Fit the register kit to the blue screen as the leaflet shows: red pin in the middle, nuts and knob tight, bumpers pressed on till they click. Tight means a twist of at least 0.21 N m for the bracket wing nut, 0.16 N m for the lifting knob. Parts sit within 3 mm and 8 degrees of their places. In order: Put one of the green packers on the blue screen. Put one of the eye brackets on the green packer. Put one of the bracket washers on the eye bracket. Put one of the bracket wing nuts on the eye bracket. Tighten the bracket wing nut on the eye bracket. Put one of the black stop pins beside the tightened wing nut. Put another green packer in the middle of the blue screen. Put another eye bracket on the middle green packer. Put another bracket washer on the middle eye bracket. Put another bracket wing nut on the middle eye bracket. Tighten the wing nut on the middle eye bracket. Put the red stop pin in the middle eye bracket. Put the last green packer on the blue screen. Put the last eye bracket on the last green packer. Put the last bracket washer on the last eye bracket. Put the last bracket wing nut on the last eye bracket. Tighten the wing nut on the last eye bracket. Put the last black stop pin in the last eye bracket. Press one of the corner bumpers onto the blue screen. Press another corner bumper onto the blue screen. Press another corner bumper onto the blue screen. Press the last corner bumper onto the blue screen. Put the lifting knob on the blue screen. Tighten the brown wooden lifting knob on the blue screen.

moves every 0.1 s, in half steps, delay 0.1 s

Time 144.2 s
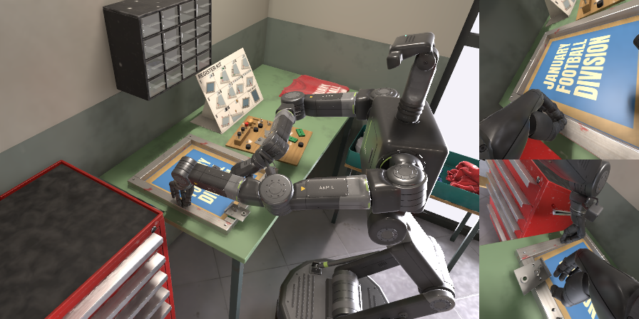C538 R513723483500600498400500493015t515532624i521562626m504562626r487563622l473564609e562677560 L466736481504599484533484407000t512457623i521455623m505452624r488449622l472412610e537676431

R496500487494420499500e515486540
R496502487494420497500
R494504487494420497500
R492502486494422497500
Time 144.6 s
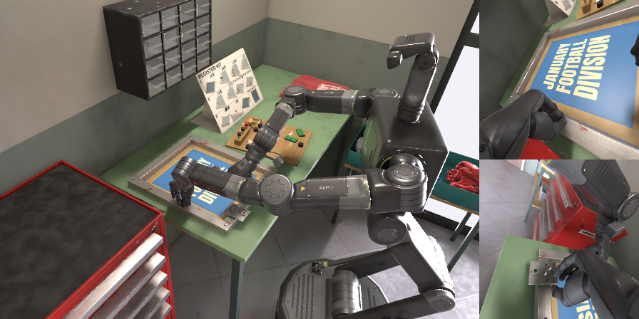C538 R513723480504600496417501444015t515532624i521562626m504562626r487563622l473564609e565674567 L466736481504599484533484407000t512457623i521455623m505452624r488449622l472412610e537676431

R492502486494422497500
R495502485495420495500
R495502483495420495500
R495504483497420495500
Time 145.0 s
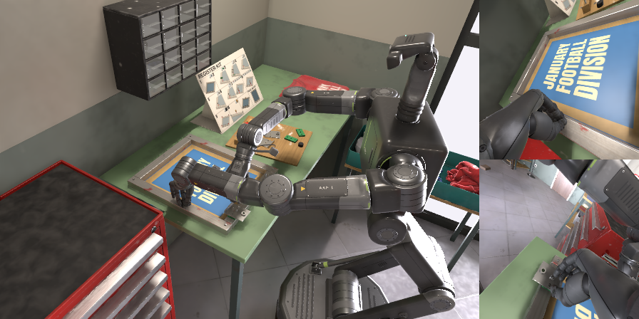C538 R513724478509600496456500410015t515532624i521562626m504562626r487563622l473564609e564674565 L466736481504599484533484407000t512457623i521455623m505452624r488449622l472412610e537676431

R495506483499420496500
R497508485499422496500
R496510487499436496500
R498516491501454496500
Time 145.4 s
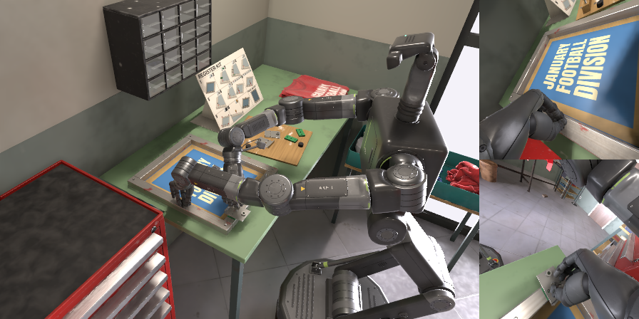C538 R513725475513599500506499400015t515532624i521562626m504562626r487563622l473564609e559676551 L466736481504599484533484407000t512457623i521455623m505452624r488449622l472412610e537676431

R497514495502474498500
R498506500502488500500
R498502502
hold
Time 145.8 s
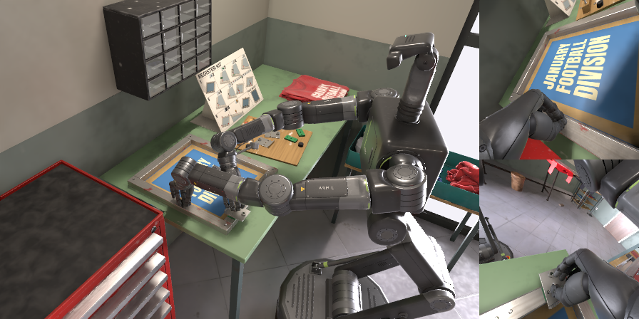C538 R513727474513599503522500402015t515532624i521562626m504562626r487563622l473564609e557676542 L466736481504599484533484407000t512457623i521455623m505452624r488449622l472412610e537676431

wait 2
R498512500
R498524500
R498526500
R498520502
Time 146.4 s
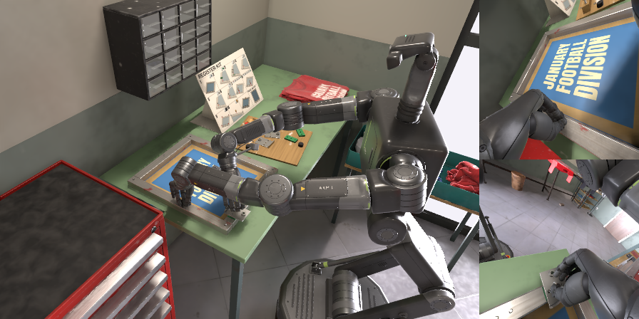C538 R513729474513599503522500402015t515532624i521562626m504562626r487563622l473564609e558677542 L466736481504599484533484407000t512457623i521455623m505452624r488449622l472412610e537676431

R498512502
R498508502
hold
hold
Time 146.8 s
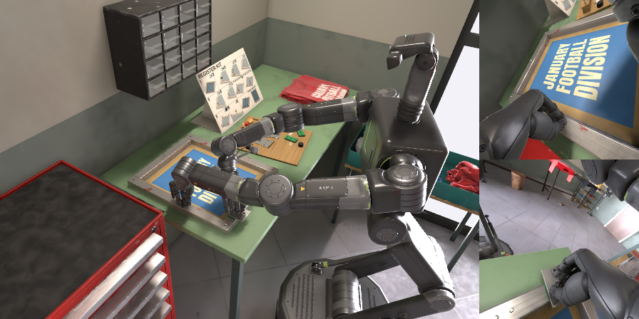C538 R513731474513599503522500402015t515532624i521561626m504562626r487563622l473564609e558679541 L466736481504599484533484407000t512457623i521455623m505452624r488449622l472412610e537676431

hold
Ri501501500
hold
R498502500
Ri500501500
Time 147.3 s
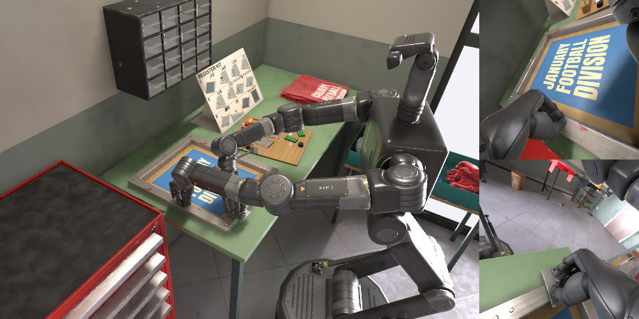C538 R513732474513599503522500402014t515532624i521561625m504562626r487563622l473564609e558679541 L466736481504599484533484407000t512457623i521455623m505452624r488449622l472412610e537676431

R498502500
Ri500502500
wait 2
Rt500503501i500497501m500494500r500495500l500495500
hold
Rt500504500i500496500m500494499r500495500l500494500
Rt500506500i500494500m500500499r500495500l500494500
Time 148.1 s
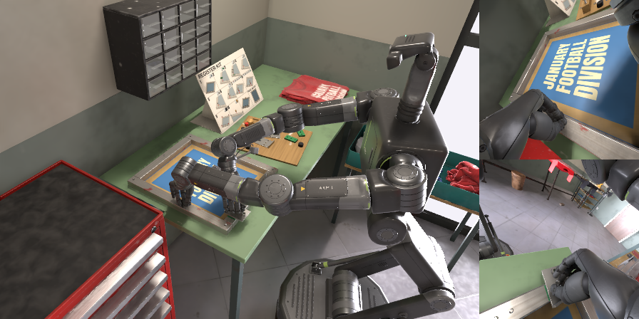C538 R513732474513599503522500402009t515534625i521559626m504559626r487558622l473560609e558679541 L466736481504599484533484407000t512457623i521455623m505452624r488449622l472412610e537676431

Rt500506500i500494500r500495500l500494500
Rt500505500i500495500r500495500
Rt500502499i500498499m500498499r500497500l500497500
Rt502517493i499492496m500493497r501496498
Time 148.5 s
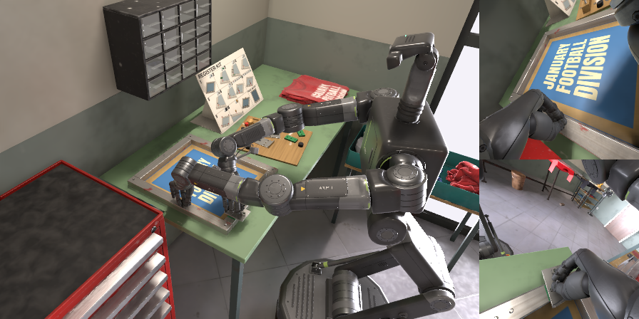C538 R513732474513599503522500402002t515539625i521553626m504560626r487554622l472554610e558679541 L466736481504599484533484407000t512457623i521455623m505452624r488449622l472412610e537676431

Rt504532483i498484492m500489495r501494497
Rt506540474i498479488m501486493r501493497
Rt506534478i498481490m501486493r500496498
Rt507530480m501487494
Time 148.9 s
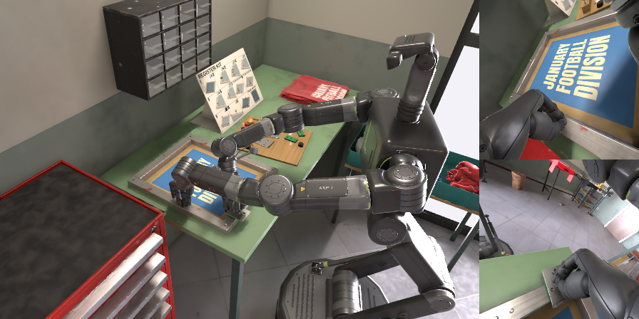C538 R513732474513599503522500402000t514550620i521547623m504558625r488548620l472552610e558679541 L466736481504599484533484407000t512457623i521455623m505452624r488449622l472412610e537676431

Rt506524485i498487493m501488495
Rt507528482i498485492
Rt508530480i498484491m501487494
Rm501486494
hold
R494498497500512500500i498484491e501496515
R494498497500534500500
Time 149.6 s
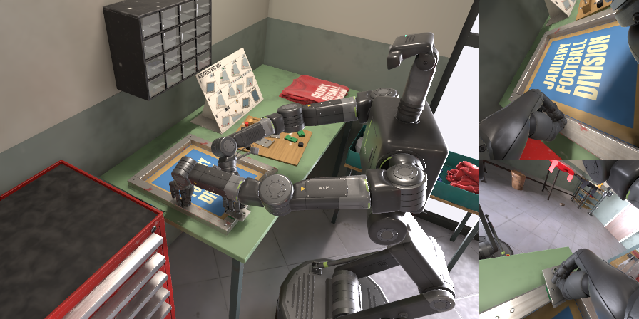C538 R513732474513599503522500402000t513551620i521547623m503559626r488547619l472552610e558679542 L466736481504599484533484407000t512457623i521455623m505452624r488449622l472412610e537676431

R493498495500552500500
R493498495498560500500
R491498494498560500500e514496554
R491498494500562500500
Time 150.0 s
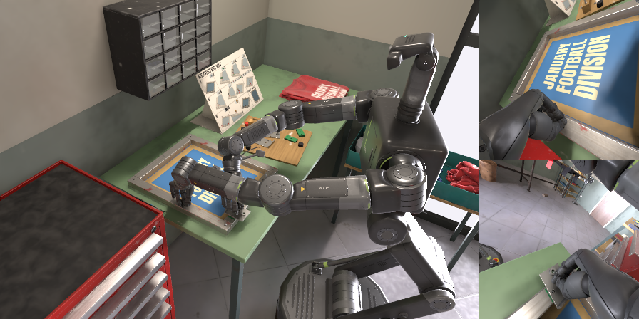C538 R513732473514599499495500400000t513551620i521547623m503559626r488547619l472552610e560680550 L466736481504599484533484407000t512457623i521455623m505452624r488449622l472412610e537676431

R489498496500562500500
R489498496500560500500
R489498496500560500500
R491498496500560500500
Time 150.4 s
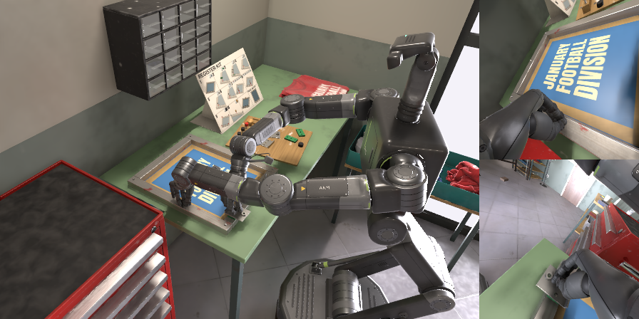C538 R513732472513599494456500410000t513551620i521546623m503559626r488547619l472552610e562678558 L466736481504599484533484407000t512457623i521455623m505452624r488449622l472412610e537676431

R490500498500562500500
R491500496500562500500
R490498498500550500500
hold
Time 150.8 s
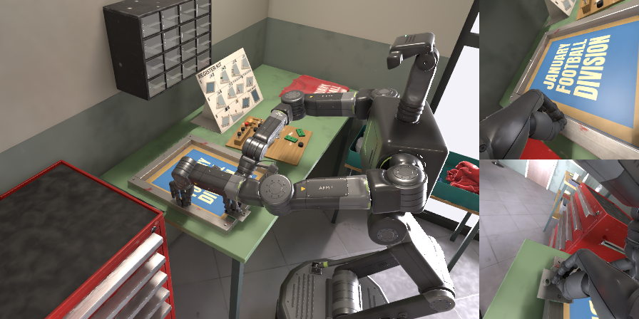C538 R512732471509599489425500434000t513551620i521546623m503559626r488547619l472552610e562676561 L466736481504599484533484407000t512457623i521455623m505452624r488449622l472412610e537676431

R494498501500510500500
hold
hold
R492498500500518500500
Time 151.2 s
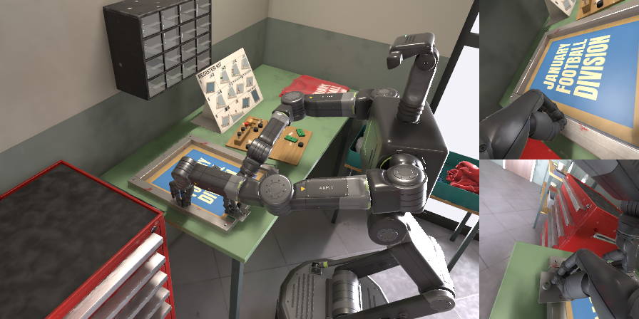C538 R512732470508599488417500444000t513551620i521546623m503559626r488547619l472552610e563677561 L466736481504599484533484407000t512457623i521455623m505452624r488449622l472412610e537676431

R492498500500538500500e496504489
R490498500500552500500e495508483
R490498500500554500500m501485493e494510476
R490498500500554500500l500499500
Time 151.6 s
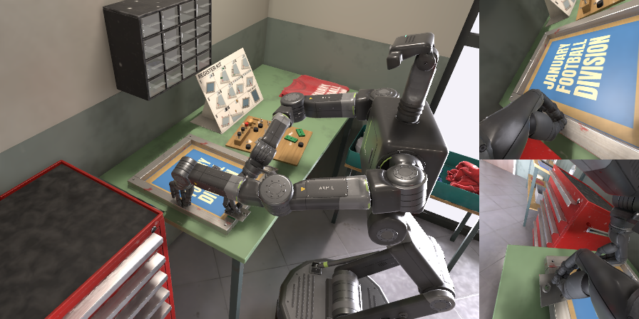C538 R511732470505599487408500460000t513551620i521546623m503559626r488548619l472552610e562678559 L466736481504599484533484407000t512457623i521455623m505452624r488449622l472412610e537676431

R489498502502550500500
R491498502502534500500
hold
hold
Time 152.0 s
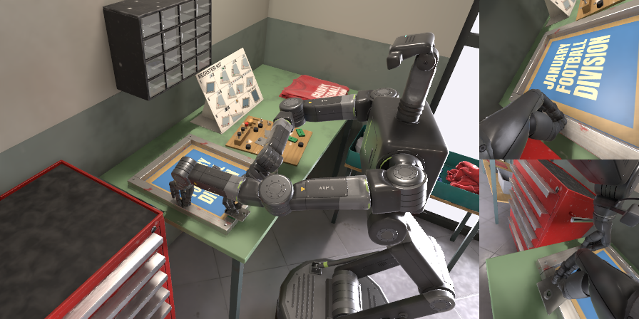C538 R510732470501599486401499490000t512551620i521546622m502559626r488547619l472551610e561681554 L466736481504599484533484407000t512457623i521455623m505452624r488449622l472412610e537676431

hold
R493500503500516500500
R493500505500530500500
R491500504500538500500
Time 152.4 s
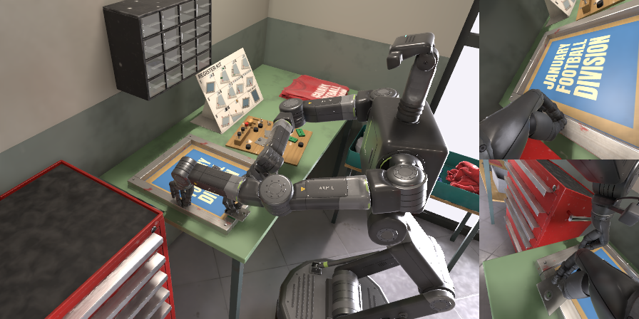C538 R510732470500599486400499494000t512551620i521546622m502559626r488547619l472551610e561681553 L466736481504599484533484407000t512457623i521455623m505452624r488449622l472412610e537676431

R491498504500538498500e493502472
R493498505500538498500e494500468
R493500505500538500500
R493500505500540500500
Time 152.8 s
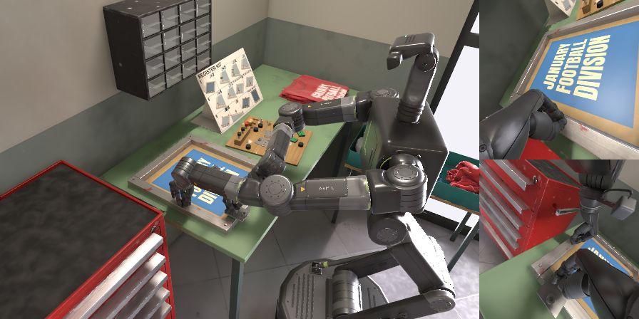C538 R509732470497599486402500519000t512551620i521546622m502559626r488547619l472551610e560682547 L466736481504599484533484407000t512457623i521455623m505452624r488449622l472412610e537676431

R493500505500538500500t508529480
R495500505500526498500
hold
hold
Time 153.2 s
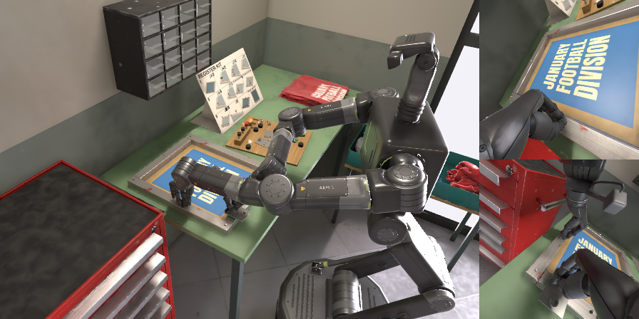C538 R508732470494599487408500540000t512551620i521546622m502559626r488548619l472551610e560684541 L466736481504599484533484407000t512457623i521455623m505452624r488449622l472412610e537675432

hold
R495500505500518500500
R493500507500536500500
R493500507500546500500e494494458
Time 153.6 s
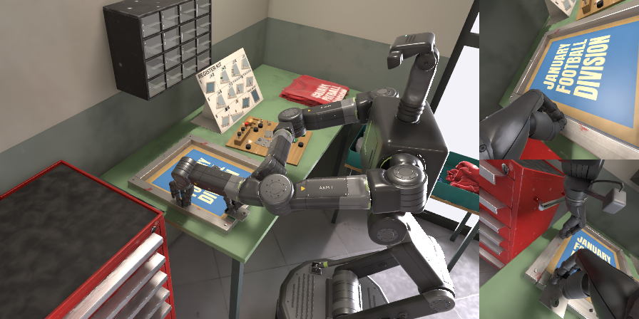C538 R508732470494599487410500544000t512551620i521545622m502559626r488548619l472551610e560684540 L466736481504599484533484407000t512457623i521455623m505452624r488449622l472412610e537675432

R495500507500546500500t507529480e489480461
R495500507500530498500e490478476
R497500507500514498500m503484492
hold
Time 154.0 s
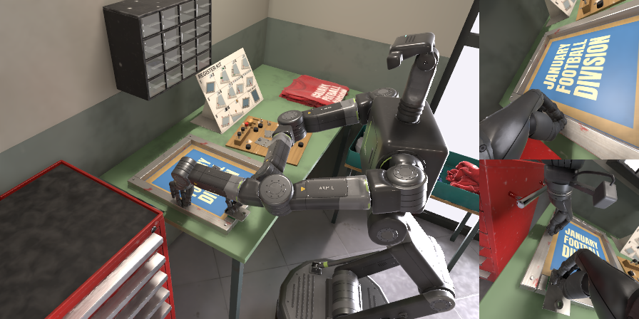C538 R507732470490599490425499566000t512551620i521545622m502559626r488548619l472551610e558682533 L466736481504599484533484407000t512457623i521455623m505452624r488449622l472412610e537676432

R497500506500502500500
Rm501484492
hold
R497500506500510500500
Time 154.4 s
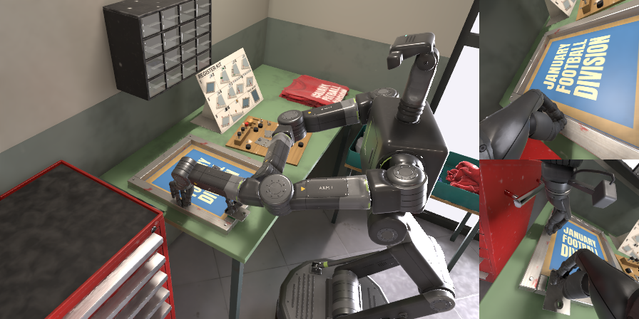C538 R507732470490599490426500568000t513551620i521545622m505560626r488548619l472551610e558682532 L466736481504599484533484407000t512457623i521455623m505452624r488449622l472412610e537675432

R495500507500526500500
R495500507500540500500e499496465
R494500509500546500500e495484460
R494500509500538500500e496484469
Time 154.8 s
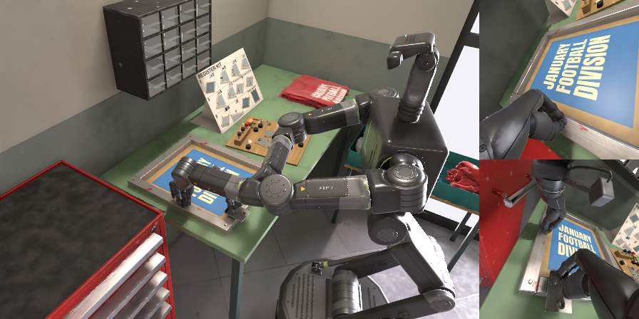C538 R507732471489599492436499577000t512550620i521545622m505560626r487549620l472551610e558682528 L466736481504599484533484407000t512457623i521455623m505452624r488449622l472412610e537676431

hold
hold
hold
R497502504498490500500t503516492i499493496m500492497r501498499
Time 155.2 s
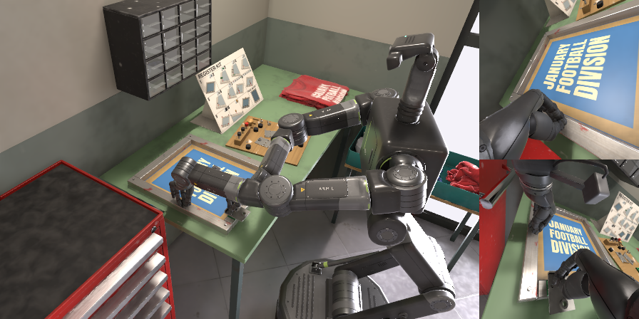C538 R507732471488599494450499586000t512550620i521545622m505560626r487550620l472551610e558680523 L466736481504599484533484407000t512457623i521455623m505452624r488449622l472412610e537676431

R498502502498480500500t500501500i500499500m500499500r500500501
R498502502500482500500t500499500i500501500m500501500r500501500l500501500
R498502502500490500500t500499500i500502500m501501500r499503500l500502500
R498500502t501498500m501502500r500504500l500503500
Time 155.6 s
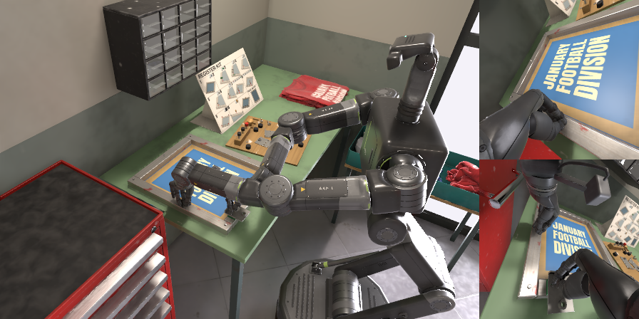C538 R507732471488599492442499582000t512549621i521546623m505561627r488549620l472551610e558680526 L466736481504599484533484407000t512457623i521455623m505452624r488449622l472412610e537676431

R498496502t501497500i500503500m501503500r500504500l500504500
R498490502t502489502i501510502m500506499r500509501l500510500
R498482502t502487503i501513503m500506499r500509501l500508500
R498474502t504486504i501514504m499504499l500508500
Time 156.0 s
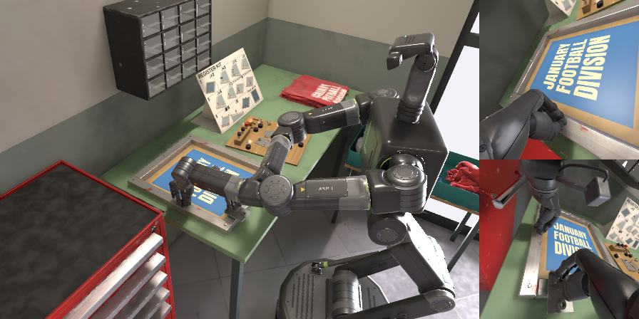C538 R507731471488599492441499581000t511548620i521547622m505564626r487555620l472557610e558680526 L466736481504599484533484407000t512457623i521455623m505452624r488449622l472412610e537676431

R497472504500498498500t503490503i499508502m499499500r500504501
R503478515503488496500m499495500
R509486528503478493500i499502500m500495500
R513492537506470491500
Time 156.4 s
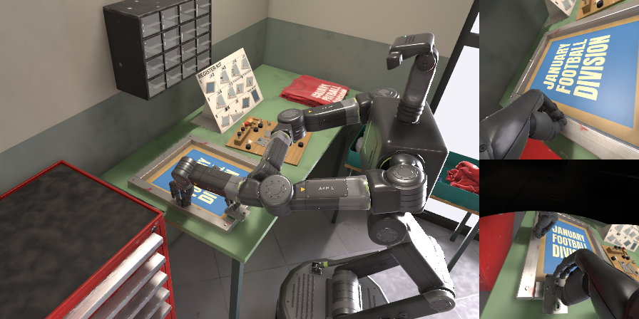C538 R507726472489599493439499579015t515533624i521561625m504566625r487563621l472564610e557677528 L466736481504599484533484407000t512457623i521455623m505452624r488449622l472412610e537676431

R515492540508468491500t500499500e499482559
R515494540508468491500
R513494537507468493500
R513494539507470493500
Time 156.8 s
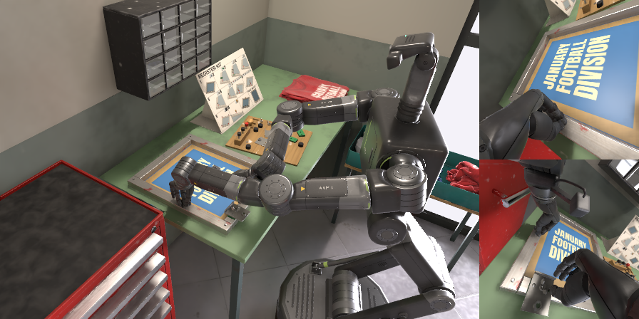C538 R510724479495600496425499566016t515532624i521562625m504563625r487563621l472565610e557675539 L466736481504599484533484407000t512457623i521455623m505452624r488449622l472412610e537675431

R512494535507472493500
R508496524505480495500
hold
hold
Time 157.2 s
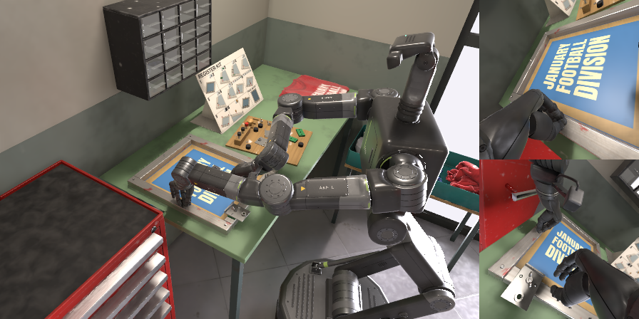C538 R513723486499600500414500551016t515531624i521562625m504563625r487563621l472565610e558673549 L466736481504599484533484407000t512457623i521455623m505452624r488449622l472412610e537675431

hold
hold
hold
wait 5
R497500495498470500500m500499500r500499500
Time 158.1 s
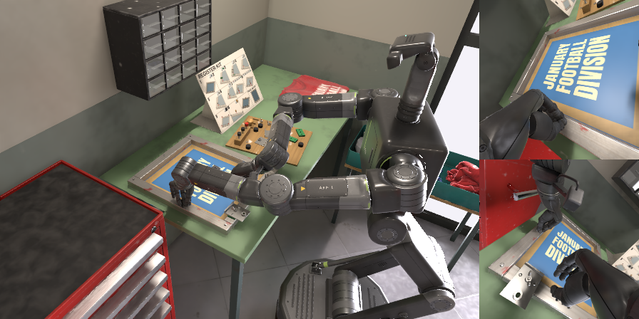C538 R513723486500600500413500550016t515531624i521562625m504563625r487563621l472565610e558673549 L466736481504599484533484407000t512457623i521455623m505452624r488449622l472412610e537675431

R498500489498440502500e509486547
R496500487496420501500e516482566
R497500485494418501500e518486563
R497502485494416499500e521490561
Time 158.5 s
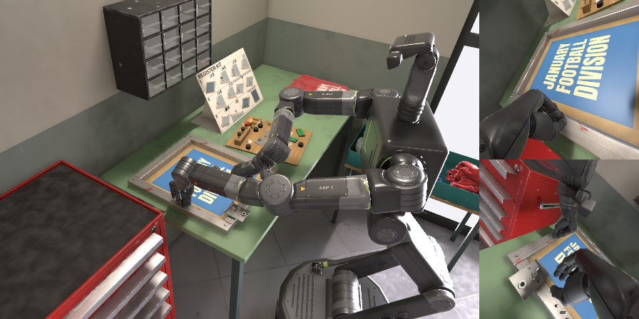C538 R513723483500600498401500514016t515531624i521562625m504562625r487562621l472565610e559671556 L466736481504599484533484407000t512457623i521455623m505452624r488449622l472412610e537676431

R497502483494416499500e520490553
R497502483492416498500e516490542
R495502483493416497500
R495502485493416497500
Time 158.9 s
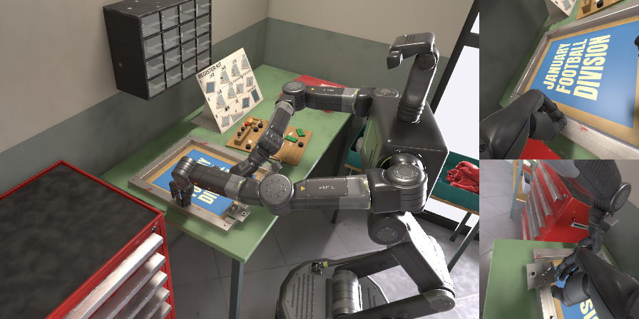C538 R513724480503600495408500461016t515531624i521562625m504562625r487562621l472565610e563668565 L466736481504599484533484407000t512457623i521455623m505452624r488449622l472412610e537675431

R493502482494416497500
R493502482494418497500
R492502480495416495500
R493504482495418495500
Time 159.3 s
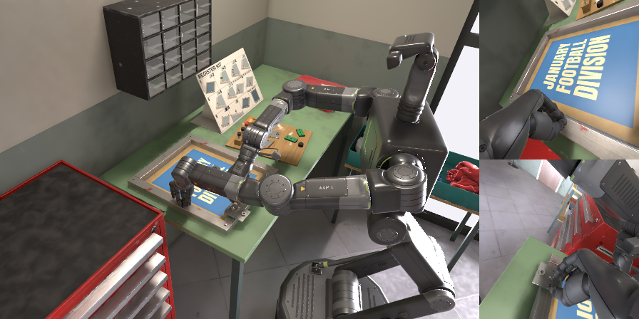C538 R513724477508600495442501418016t515531624i521562625m504562625r487562621l472565610e563667566 L466736481504599484533484407000t512457623i521455623m505452624r488449622l472412610e537676431

R496506481497418495500
R497512483497430495500
R496516487499448496500
R497514495498472498500
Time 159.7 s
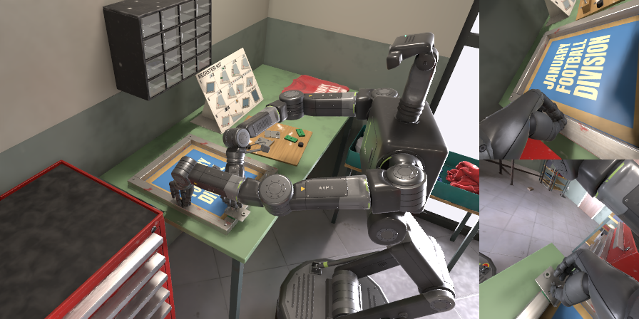C538 R513725474513599498488500401016t515531624i521562625m504562625r487562621l472565610e560673556 L466736481504599484533484407000t512457623i521455623m505452624r488449622l472412610e537676431

hold
hold
hold
hold
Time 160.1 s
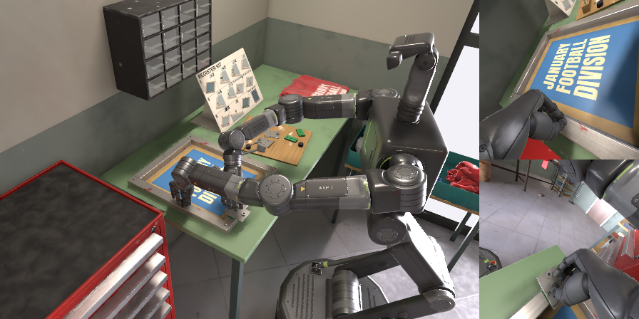C538 R513727474514599499496500400016t515531624i521562625m504562625r487562621l472565610e559675551 L466736481504599484533484407000t512457623i521455623m505452624r488449622l472412610e537676431

R498514500
R498524500
R498528500
R496520499
R496512499
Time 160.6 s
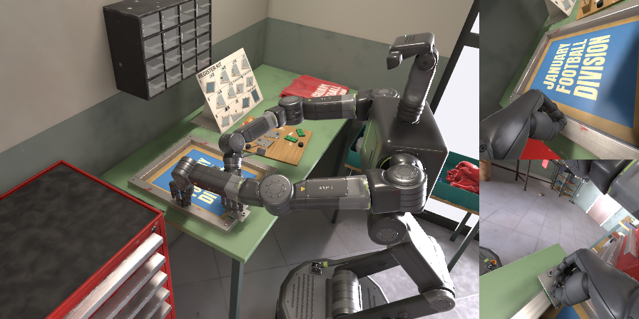C538 R513730474514599499496500400016t515531624i521562625m504562625r487562621l472565610e559677551 L466736481504599484533484407000t512457623i521455623m505452624r488449622l472412610e537676431

R498508500
hold
hold
Rt500505500i500496500m500495500r500495500l500494500
hold
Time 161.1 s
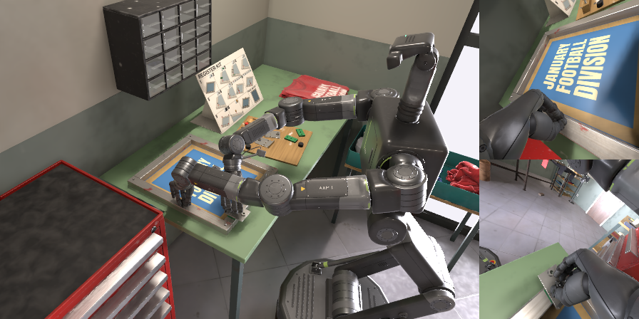C538 R513731473514599499496499400015t515532624i521561625m504562625r487562621l472565610e559677551 L466736481504599484533484407000t512456623i521455623m505452624r488449622l472412610e537676431

Rt500505500m500495500r500495500l500494500
Rt500505500i500495500r500495500l501494500
Rt500504500i500495500m500500499r500495500l500494500
Rt500504500i500496500m500500499r500495500
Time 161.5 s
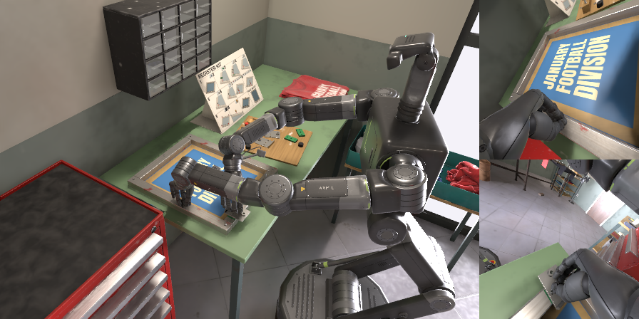C538 R513731473514599499496499400004t515538624i521556625m504558626r487555622l472556610e559677550 L466736481504599484533484407000t512456623i521455623m505452624r488449622l472412610e537676431

Rt501500500i500495500r501500500
Rt501509497i500496498m500497499r501497499
Rt503525488i499489494m500492497r501495498
R498502502t505539478i499482490m500488495r501493497
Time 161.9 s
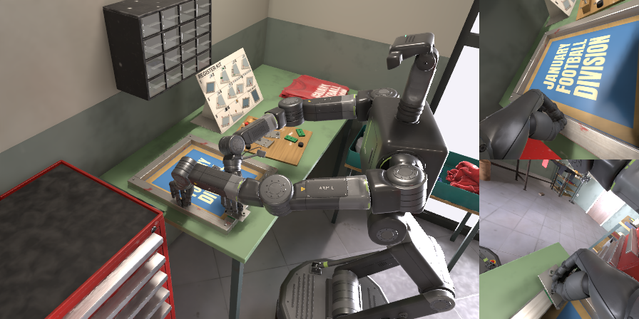C538 R513732473514599499496500400000t515540624i521552625m504558625r488555622l472553610e559678550 L466736481504599484533484407000t512456623i521455623m505452624r488449622l472412610e537676431

Rt506540475i499481490m501487494r501492496
Rt507536477m501486493
Rt508534478m501485493
Rt509533479i500486492
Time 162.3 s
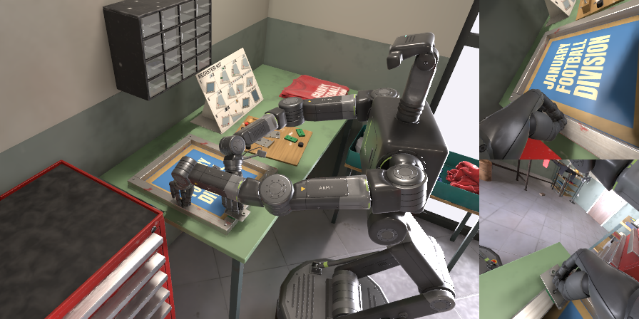C538 R514732474514599499497500400000t512547621i520546622m504558625r487552621l472553610e559678551 L466736481504599484533484407000t512456623i521455623m505452624r488449622l472412610e537676431

Rt510532480m501485493r501495498
R492498500500506500500
R490498498500524500500t511532480e502488519
R488498498500544500500m501485492
R486498497500556500500
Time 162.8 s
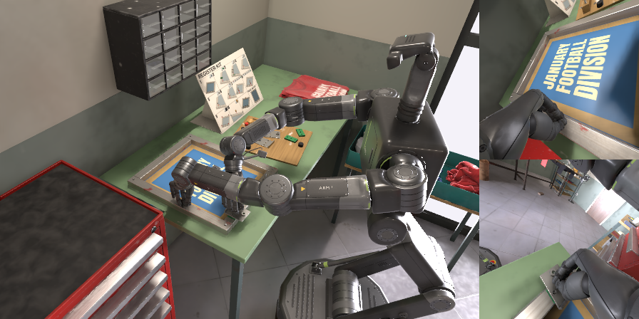C538 R514732473514599499492500400000t511547621i520546622m504557625r487551621l472553610e560677552 L466736481504599484533484407000t512456623i521455623m505452624r488449622l472412610e537676431

R486498497500560500500
R484498499502562500500t512532480
R484498501500562500500
R484498501500562500500
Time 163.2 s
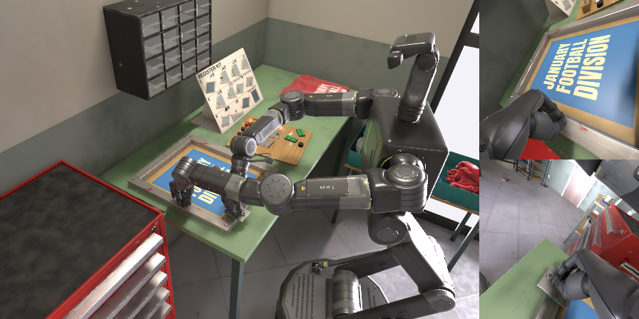C538 R513732472513599494457500410000t511546622i520546622m504558625r487552621l472553610e561674559 L466736481504599484533484407000t512456623i521455623m505452624r488449622l472412610e537675432

R483500503500562500500e498470512
R483500503502562500500t513533479
R483500503502564500500
R483500503502564500500
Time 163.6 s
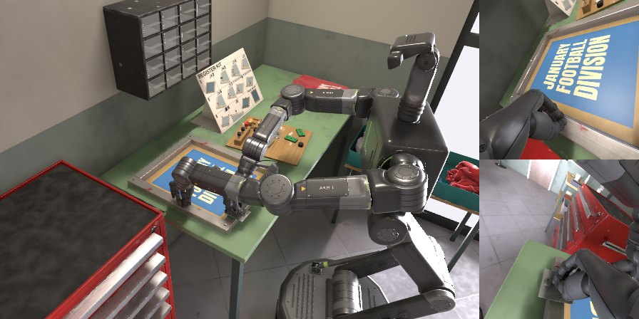C538 R513732471510599490427500432000t511546622i520546622m504558625r487553621l472553610e561670561 L466736481504599484533484407000t512456623i521455623m505452624r488449622l472412610e537676431

R483500505500564502500
R483500505500562502500t514534479r502491496
R483500505500560500500t515535478
R485500505502542500500
